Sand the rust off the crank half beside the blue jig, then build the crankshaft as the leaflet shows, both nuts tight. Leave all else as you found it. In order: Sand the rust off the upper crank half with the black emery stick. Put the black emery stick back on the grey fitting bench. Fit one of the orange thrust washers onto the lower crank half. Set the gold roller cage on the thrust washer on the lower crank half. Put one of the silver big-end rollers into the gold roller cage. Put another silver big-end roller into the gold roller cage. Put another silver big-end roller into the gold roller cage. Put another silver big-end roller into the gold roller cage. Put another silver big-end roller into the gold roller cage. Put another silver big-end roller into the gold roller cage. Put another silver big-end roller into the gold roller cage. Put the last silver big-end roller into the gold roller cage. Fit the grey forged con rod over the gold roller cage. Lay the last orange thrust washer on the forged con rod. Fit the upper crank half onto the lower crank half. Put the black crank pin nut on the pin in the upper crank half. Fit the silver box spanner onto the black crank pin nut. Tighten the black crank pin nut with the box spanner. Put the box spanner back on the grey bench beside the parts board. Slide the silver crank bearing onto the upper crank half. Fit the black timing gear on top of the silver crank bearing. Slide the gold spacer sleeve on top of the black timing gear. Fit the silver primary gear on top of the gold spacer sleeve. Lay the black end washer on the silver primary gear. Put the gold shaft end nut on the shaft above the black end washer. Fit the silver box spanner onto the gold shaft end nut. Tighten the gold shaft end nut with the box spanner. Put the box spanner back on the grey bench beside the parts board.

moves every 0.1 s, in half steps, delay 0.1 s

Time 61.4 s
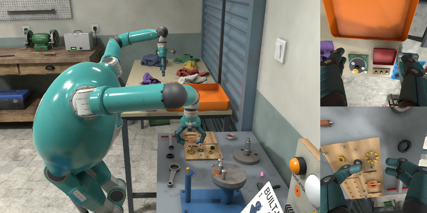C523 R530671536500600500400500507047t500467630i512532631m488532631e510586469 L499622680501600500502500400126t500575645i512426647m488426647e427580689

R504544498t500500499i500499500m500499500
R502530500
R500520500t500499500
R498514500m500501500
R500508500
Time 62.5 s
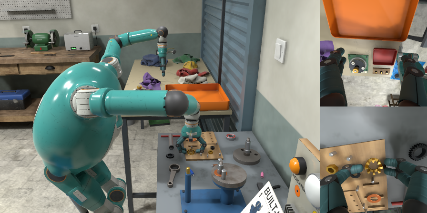C523 R531682536500600501400500507040t500471629i512528630m488528630e511593471 L499622680501600500502500400126t500575645i512426647m488426647e427580689

Rt500503500i500495500m500495500
Rt500502500i500496500m500495500
Rt500502500i500496500
Rt500498500i500499500m500495500
Rt500500499m500499500
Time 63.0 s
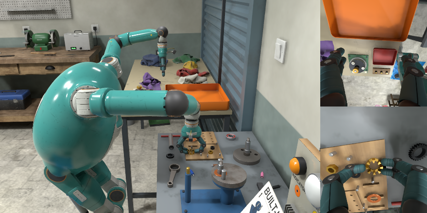C523 R531682536500600501400500507030t500475630i512522630m488522630e511593471 L499622680501600500502500400126t500575645i512426647m488426647e427580689

Rt500501499i500499500
hold
Rt500504499i500497499m500498499
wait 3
Rt500502500i500498500
hold
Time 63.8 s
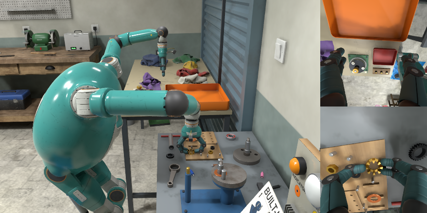C523 R531682536500600501400500507029t500475629i512522630m488522630e511593471 L499622680501600500502500400126t500575645i512426647m488426647e427580689

hold
hold
R500488500
R503470492
R509446465500498500500
R515430435
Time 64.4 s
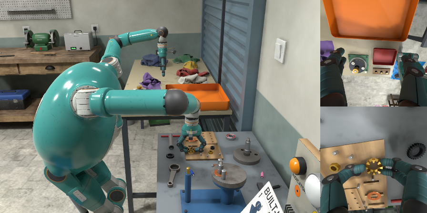C523 R531679535500600501400500507029t500475630i512522631m488522630e511591470 L499622680501600500502500400126t500575645i512426647m488426647e427580689

R520424417500498500500e461452429
R521428409500496502500e455454428
R521434405500496502500
R523436405500496500500
R521438403500496500500
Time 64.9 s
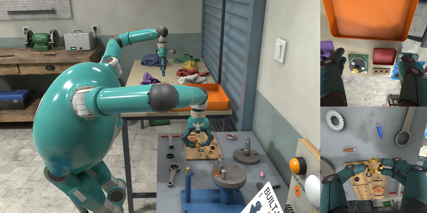C523 R536660514499600501400499504029t500475630i512522631m488522630e500580452 L499622680501600500502500400126t500575645i512426647m488426647e427580689

R523438401500496500500
R524442399500496502500
R524446397498496502500
R524450397498496500500e462488469
R524454395500496500500e464488473
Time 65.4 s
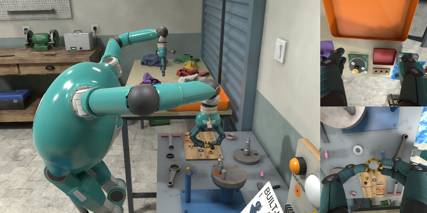C523 R542644487499600501400499501029t500475630i512522631m488522630e487577437 L499622680501600500502500400126t500575645i512426647m488426647e427580689

R524460393500496500500
R524468393
R521482411498498500500
R515496437
R508502469
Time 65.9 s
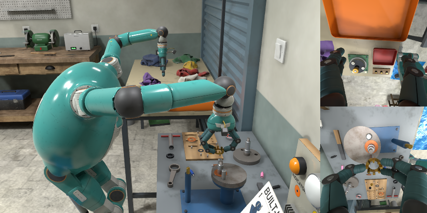C523 R548634459498600502400498498029t500475630i512522631m488522630e479576432 L499622680501600500502500400126t500575645i512426647m488426647e427579689

R503500490
hold
hold
R500526500496498498500
R500550500494494498500
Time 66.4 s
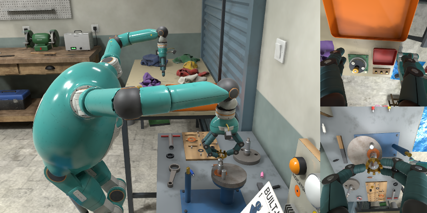C523 R549635455499600501400499497029t500475630i512522631m488522630e479576431 L499622680501600500502500400126t500575645i512426647m488426647e427579689

R500556500
R500544500
R500524500
R500508500
hold
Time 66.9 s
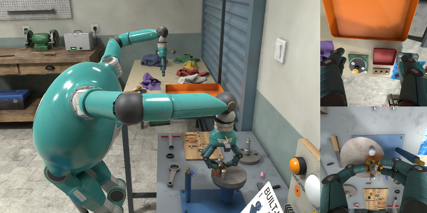C523 R549646455500600499400499495029t500475630i512522631m488522630e480580431 L499622680501600500502500400126t500575645i512426647m488426647e427580689

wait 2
R500502500
R500504502
R500508502
R500510500
R500510500
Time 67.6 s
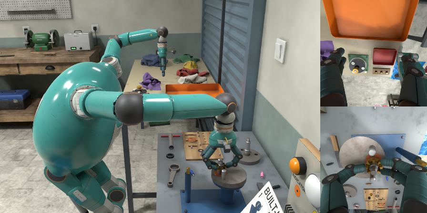C523 R549647455500600499400500495029t500475630i512522631m488522630e480580431 L499622680501600500502500400126t500575645i512426647m488426647e427579689

R500510500
R500510500
R500510500
R500510500e500494502
R500512500
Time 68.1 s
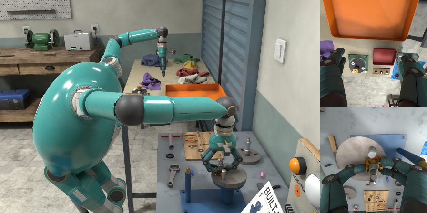C523 R549650455500600499400499495029t500475630i512522631m488522630e480581430 L499622680501600500502500400126t500575645i512426647m488426647e427579689

R500510500
R500510500
R500508500
R500506500
R500500500i500497498m500499500
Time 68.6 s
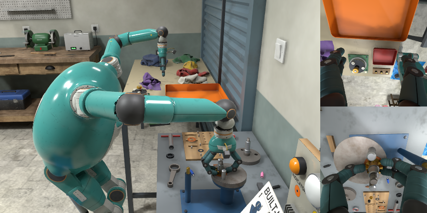C523 R549652455500600499400500495029t500475630i512522631m488522630e480581431 L499622680501600500502500400126t500575645i512426647m488426647e427579689

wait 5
Ri500498499
Rt500501500i500499500
Rt500499500i500501500m500501500
Rt500498500i500502500m500502500
Rt500496500i500503500m500504500
Rt500495500i500504500m500505500
Ri500505500m500505500
Rt500498500
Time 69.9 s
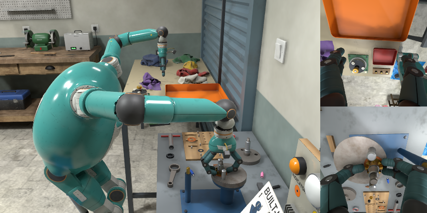C523 R549652455500600499400500495036t500472630i512524631m488525630e480581431 L499622680501600500502500400126t500575645i512426647m488426647e427579689

Ri500503500
Rm500501500
R500496500
R500474500
R500450500
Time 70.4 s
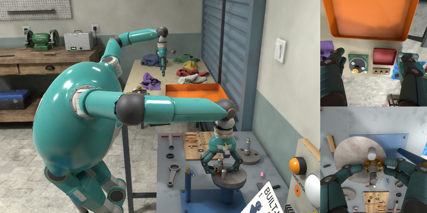C523 R549651455499600499400499495042t500469630i512529631m488529630e480580431 L499622680501600500502500400126t500575645i512426647m488426647e427579689

R500458500
hold
hold
R500500500
R500498502t500505500i500497500m500497500
R497484520t500513500i500488500m500488500
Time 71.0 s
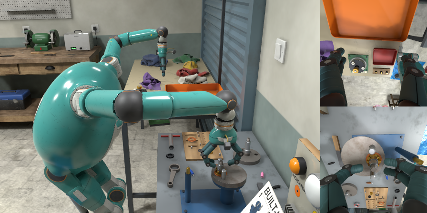C523 R549645455500600498400499495042t500469630i512529631m488529630e480579431 L499622680501600500502500400126t500575645i512426647m488426647e427579689

R493470542500498500500
R487476571500494500500t500510500i500489500m500489500
R481494597500492500500i500495500m500495500
R480512607500490500500t500495499i500499499m500499499e524490524
R480526607502490500500t500501496i500494497m500494497
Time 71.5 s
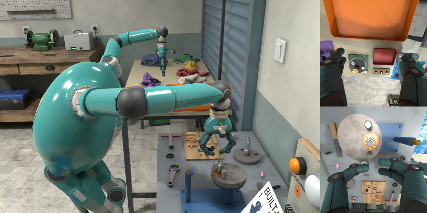C523 R547640469500600498400500491016t500483630i512516631m488516631e482577433 L499622680501600500502500400126t500575645i512426647m488426647e427579689

R478536607502488500500t500502500i500498500m500499500
R478542605502488500500t500505498i500496499m500496499
R480544603502488500500t500501502i500501502m500501502
R480546601502488500500t500503499i500498499m500498499
R480546601500488500500t500500501i500502501m500502501e548512558
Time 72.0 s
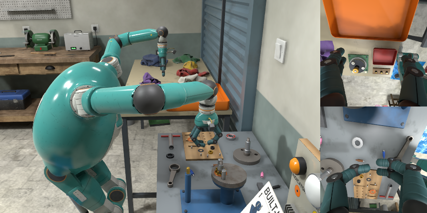C523 R541650498500600499402500480011t500484628i512513630m488513629e493578443 L499622680501600500502500400126t500575645i512426647m488426647e427579689

R480548601500488500500t500500501e547512564
R480548601502488500500e545518568
R481550599502488500500
R481546599502490500500
R481544599502492500500
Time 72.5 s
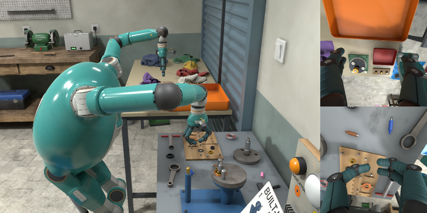C523 R536663526500600499405500469013t500484629i512514630m488515630e506583461 L499622680501600500502500400126t500575645i512426647m488426647e427580689

R484534583500494500500
R487522561500496500500
R493510534
hold
R500500500
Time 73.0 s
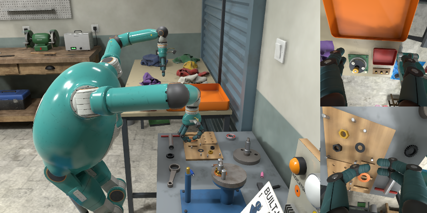C523 R532671545500600499406500465013t500484630i512515630m488515630e512589477 L499622680501600500502500400126t500575645i512426647m488426647e427580689

hold
R500502498
R502514496500498500500
R506528496
R506534496
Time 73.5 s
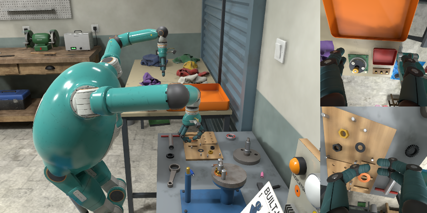C523 R532672545500600500407500464013t500484630i512515630m488515630e512589477 L499622680501600500502500400126t500575645i512426647m488426647e427580689

R506532496
R502528498e500508500
R500522500
R500516500
R500514500
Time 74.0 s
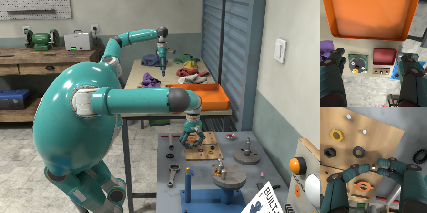C523 R534680544500600500407500464013t500484630i512515630m488515630e513593478 L499622680501600500503500400126t500575645i512426647m488426647e427579689

R500508500
hold
R500500500
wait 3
R500498502
hold
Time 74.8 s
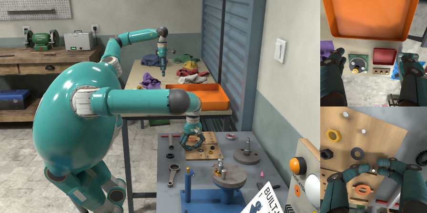C523 R533682544500600500407500464013t500484630i512515630m488515630e513595478 L499622680501600500502500400126t500575645i512426647m488426647e427579689

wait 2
Rt500505500i500495500m500495500
hold
Rt500505500i500495500
Rt500504500i500495500m500495500
Rt500503500i500495500m500495500
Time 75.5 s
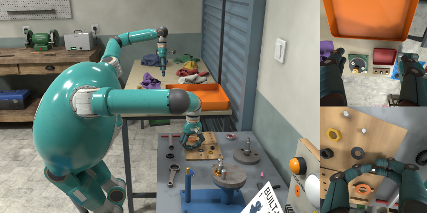C523 R533682544500600500407500464004t500489630i512510631m488510630e513594479 L499622680501600500502500400126t500575645i512426647m488426647e427579689

Rt500503500i500495500m500495500
Rt500499499i500500499m500500499
hold
hold
Rt500502499i500500501m500498499
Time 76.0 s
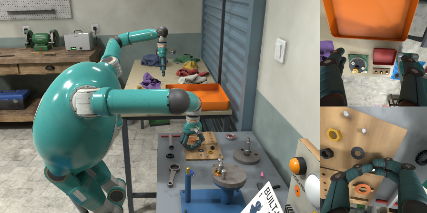C523 R533681544500600500407500464001t500490630i512507630m488509631e513594478 L499622680501600500502500400126t500575645i512426647m488426647e427579689

Rt500502500m500498500
Ri500499500
hold
R500494498
R500480496502500500500
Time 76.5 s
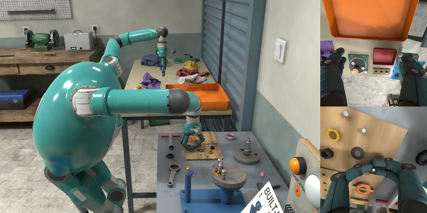C523 R533682544500600500407500464000t500490630i512507630m488509631e513594479 L499622680501600500502500400126t500575645i512426647m488426647e427579689

R504458476502510498500
R506438442502526498500
R510428415504540498500
R511428403504552500500
R512432399504558498500e449454410
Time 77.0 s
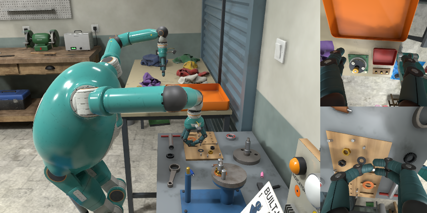C523 R535669533502600502402502481000t500490630i512506630m488509631e509587466 L499622680501600500502500400126t500575645i512426647m488426647e427579689

R510436396504564498500e440458413
R510440396504568496500e438466421
R512440395504570496500
R512444393502570496500
R512446393502570494500
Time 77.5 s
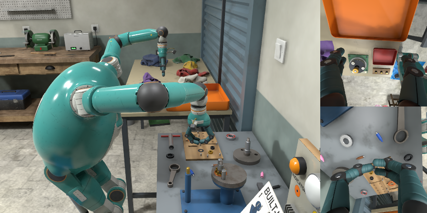C523 R538652505507600504409504541000t500490630i512506630m488509631e492577443 L499622680501600500502500400126t500575645i512426647m488426647e427579689

R512450393500568494500
R512454391500566496500
R512458389500562496500
R512464387498554496500e448492470
R512474395498542496500
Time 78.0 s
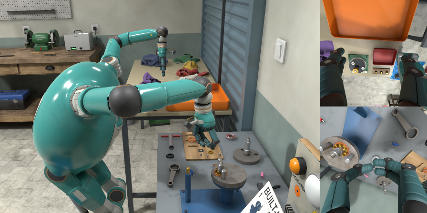C523 R541638475513599500451507587000t500490630i512506630m488509631e475574429 L499622680501600500502500400126t500575645i512426647m488426647e427579689

R510486417498530498500
R506496446498518498500
R504500476
hold
R500500502498500500500
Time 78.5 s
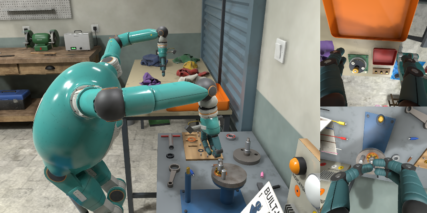C523 R543635456515599495474508596000t500490630i512506630m488509631e468574425 L499622680501600500502500400126t500575645i512426647m488426647e427579689

R500500502
hold
R500510500
R500534502502502498500
R500552504504506496500
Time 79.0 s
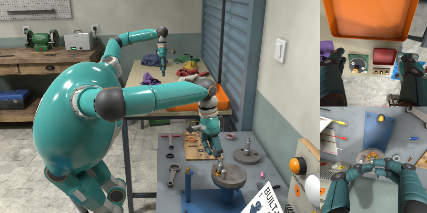C523 R543635456515599495474509596000t500490630i512506630m488509631e468574425 L499622680501600500502500400126t500575645i512426647m488426647e427579689

R500556502504506496500
R500546500504506496500
R502530500
R504516500
R506506498
